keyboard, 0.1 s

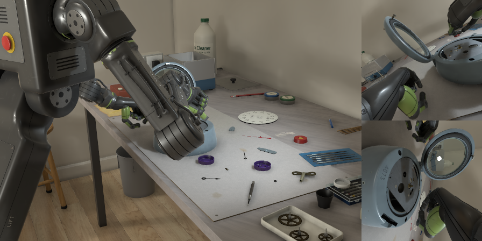R 64 464 1342, 70 70 13, -18 0 98, 0, tips 18 39 106, 19 53 108, 6 43 72, -10 41 63, -22 39 57. L -155 529 1472, 37 93 -1, -79 31 -53, 3, tips 17 -34 107, 18 -60 107, 6 -43 74, -10 -40 66, -21 -39 59. Base. Camera 554, -1 33 94, 100 4 0

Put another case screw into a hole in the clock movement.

R> f4 s1 l1
